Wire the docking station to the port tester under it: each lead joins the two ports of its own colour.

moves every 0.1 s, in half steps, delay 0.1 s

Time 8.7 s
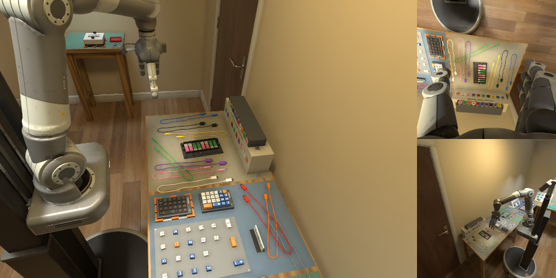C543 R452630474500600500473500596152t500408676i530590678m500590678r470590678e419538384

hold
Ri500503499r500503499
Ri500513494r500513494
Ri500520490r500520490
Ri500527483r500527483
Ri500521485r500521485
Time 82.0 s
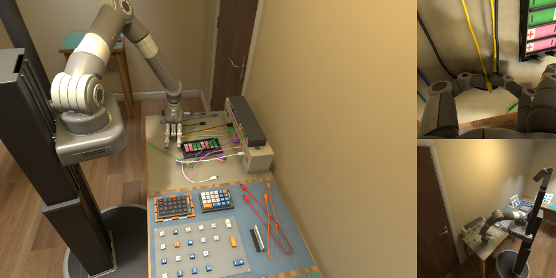C543 R470727501501599487502487401008t500484657i530623659m500515660r470624657e419574500

Rm500495500
Rt500503501m500499500
Rt500503501m500501500
Rt500501499i500502498m500494497r500498501
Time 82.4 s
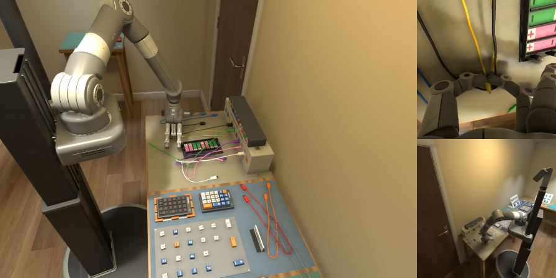C543 R470727501501599487502487401001t500487657i530622660m500511660r470624657e419574500

R500498496t500501499i500501499r500497503
R500488496500502500500i500500499r500496503
R501468498i500500499m500495498r500496503
R500446500t500502499i500501499m500495498r500498502
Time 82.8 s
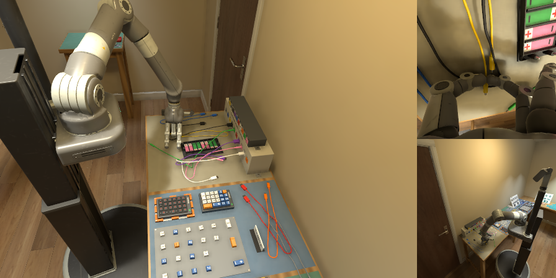C543 R470726501500599487501487401000t500487657i530619662m500509659r470620661e419573500

R501432498499492502500t500503498i500502498m500494497
R509422494499478502500t500504498m500493496r500504497
R520432491500458500500i500503498
R530454486500436500500t500505498m500492496
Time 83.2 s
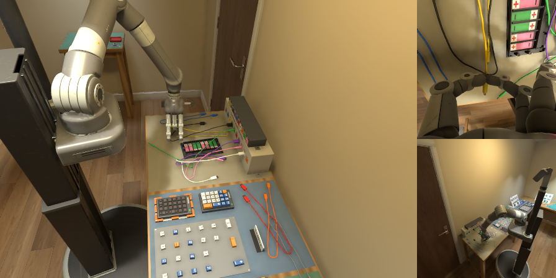C543 R471710500502599488514487402000t500487657i530615665m500508659r470619662e416562495

R535468482500422500500t500505497i500503498m500491495r500499500
R537472483502420501500
R535472482501420503500t500507497m500489494r500499501
R538472481499420502500t500507496i500499500r500495504
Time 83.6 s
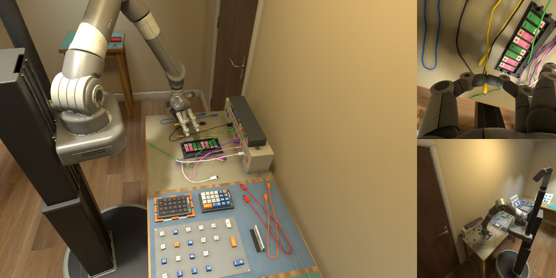C543 R479703497508599491566488426000t500487657i530618663m500508660r470618663e424550487

R538472481500422500500m500488493
R537472483502422501500t500508495i500501499m500487492r500498501
R537474486501420503500t500509495m500486492r500499501
R540478490501420503500i500504497m500485491r500498501
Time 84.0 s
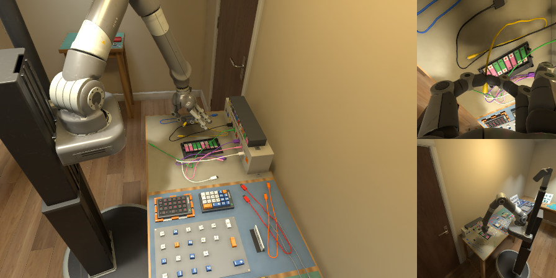C543 R488696493511599498597489479000t500488658i530613667m500508660r470614666e437541476

R538488503501422503500
R539502517499422502500t500510494i500503498m500484490r500499500
R541510526499420502500t500511493m500483489r500497502
R540512530499420502500
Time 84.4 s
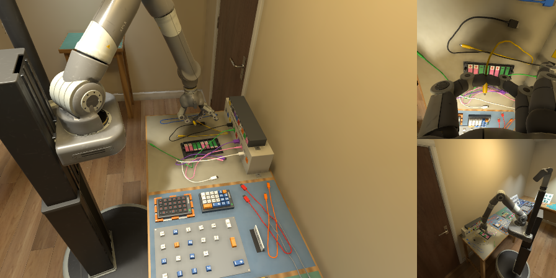C543 R496695495509600503591491540000t500488658i530615665m500508660r470612667e450539466

R541512528499420502500t500512493i500499500m500481488r500496502
R541512528501420503500
R540512527501422503500t500513492i500498501m500480487r500498501
R541512528500422500500i500494504m500479486r500499501
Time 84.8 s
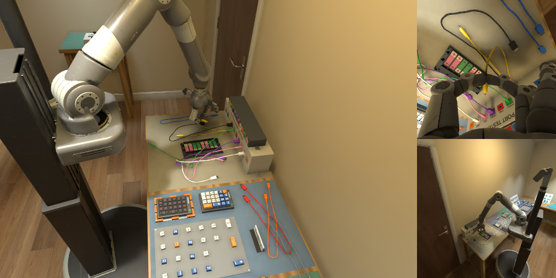C543 R505698502504600506550492586000t500488658i530614666m500508660r470607669e464544460

R540512530500420500500t500514491i500493505m500478485r500498501
R539514532500420500500
R547518534500434500500i500496502m500477484r500498501
R557528541500460500500t500515490m500476483
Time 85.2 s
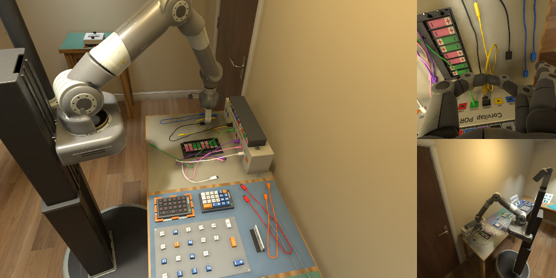C543 R514701509499600507492493599000t500488658i530607670m500508661r470605671e476553456

R557534541500482500500i500498501r500498501
R550538534501494498500t500516489i500497502m500475482r500498501
R540536523
R529530511t500517489i500497502m500474481r500498502
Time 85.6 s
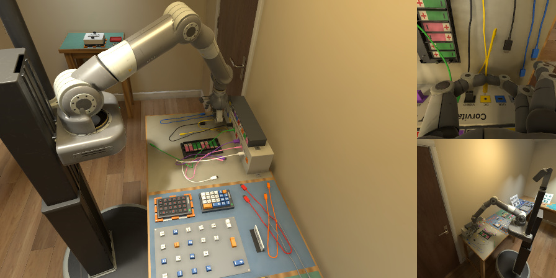C543 R526709517498600506478494597000t500488658i530604672m500508661r470603672e484567458

R517520503501500498500
R507510500t500518488i500498501m500472479r500497502
R501502498500500500500
Rt500518487m500471478r500498501
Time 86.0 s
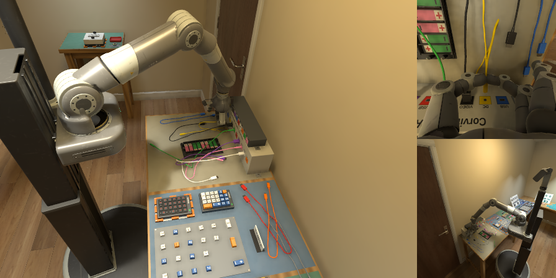C543 R529712518499600506478493597000t500489658i530601674m500508661r470601673e486573460

Rt500519486i500498501m500470477r500498501
hold
Rt500520486i500498501m500469476r500498501
hold
Rt500521485i500498501m500468474r500497501
R500500500498500499500
R502500501495500497500t500521484i500497501m500467473r500498501
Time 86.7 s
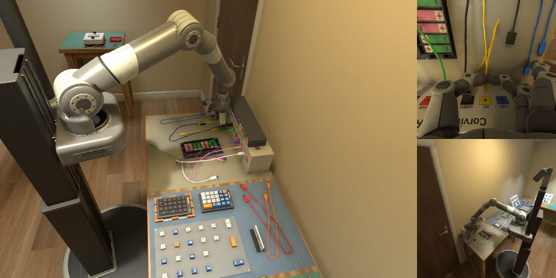C543 R529712518499600506478494597000t500489659i530598675m500508661r470596676e486573460

R503500502490498496500
R505500503489498495500
R506500502489500495500
R505500503490500494500
